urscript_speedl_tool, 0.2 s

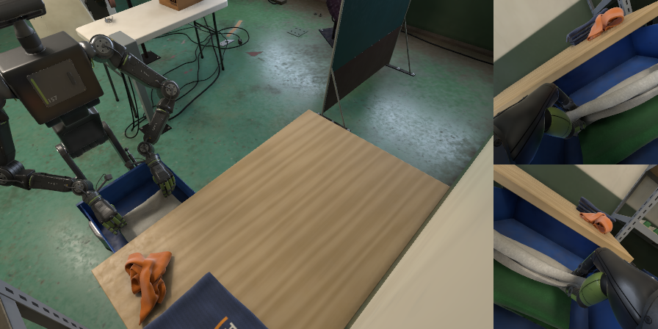R -581 1124 658, 35 92 -17, 63 -37 -68, 2, tips 16 31 124, 21 49 125, 6 47 125, -13 47 122, -28 89 109. L -423 1123 809, 14 92 -37, -63 37 68, 5, tips 15 -32 126, 21 -52 126, 5 -52 126, -12 -44 120, -27 -48 109. Base. Camera 1849, -3 76 65, 100 5 0

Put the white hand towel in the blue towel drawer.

speedl(in_tool([0.000, -0.062, 0.021, 0.11, 0.00, 0.02]), a=5) # right
rq_move(255) # right
set_thumb([0.000, 0.000, 0.000]) # right
set_index([0.000, 0.000, 0.000]) # right
set_middle([0.000, 0.000, 0.000]) # right
set_ring([0.000, 0.000, 0.000]) # right
set_little([0.000, 0.000, 0.000]) # right
speedl(in_tool([-0.004, 0.069, 0.024, -0.14, -0.04, -0.01]), a=5) # left
rq_move(255) # left
set_thumb([0.000, 0.000, 0.000]) # left
set_index([0.000, 0.000, 0.000]) # left
set_middle([0.000, 0.000, 0.000]) # left
set_ring([0.000, 0.000, 0.000]) # left
set_little([0.000, 0.000, 0.000]) # left
set_base([0.000, 0.000, 0.00])
